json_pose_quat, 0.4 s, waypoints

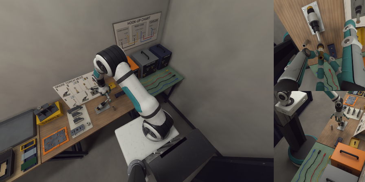R 581 178 217, -1 0 -100, 35 -94 0, 10, tips 0 -11 145, 100 -32 140, 13 9 146, -2 11 145, -89 -29 145. Base. Camera 3 153 1006, 49 -27 -83, -48 -88 0
{"arm": {"position": [0.581, 0.178, 0.217], "rotation": [0.001, 0.984, 0.180, -0.005], "gripper": 0.010, "thumb": [0.000, -0.011, 0.145], "index": [0.100, -0.032, 0.140], "middle": [0.013, 0.009, 0.146], "ring": [-0.002, 0.011, 0.145], "little": [-0.089, -0.029, 0.145]}, "base": [0.000, 0.000, 0.000]}

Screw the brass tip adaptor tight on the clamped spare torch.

{"arm": {"position": [0.582, 0.178, 0.216], "rotation": [0.002, 0.984, 0.179, -0.005], "thumb": [0.003, 0.014, 0.126], "index": [0.101, -0.033, 0.140], "middle": [-0.012, -0.007, 0.127], "ring": [-0.001, -0.011, 0.131], "little": [-0.090, -0.029, 0.145]}}
